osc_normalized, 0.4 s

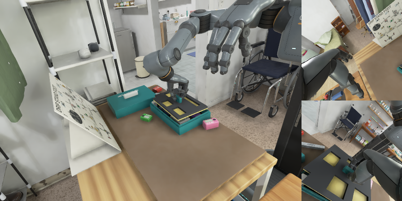R 536 -311 930, 1 -1 -100, -100 2 -1, 8, tips 17 34 123, 25 59 124, 6 58 124, -14 43 56. L 607 -9 1187, 0 0 -100, -100 0 0, 96, tips 17 13 122, 29 -106 123, 6 -107 125, -18 -107 121. Camera 953 249 1330, -39 -77 -50, -85 51 -13

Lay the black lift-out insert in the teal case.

[0.000, 0.009, -0.022, 0.015, 0.037, 0.033, 1.00, 0.000, 0.000, 0.000, 0.000, 0.000, 0.000, 0.000, 0.000, 0.000, 0.000, 0.000, 0.000, 0.000, 0.000, 0.000, 0.000, 0.000, 0.000, -1.00, 0.000, 0.000, 0.000, 0.000, 0.000, 0.000, 0.000, 0.000, 0.000, 0.000, 0.000, 0.000]
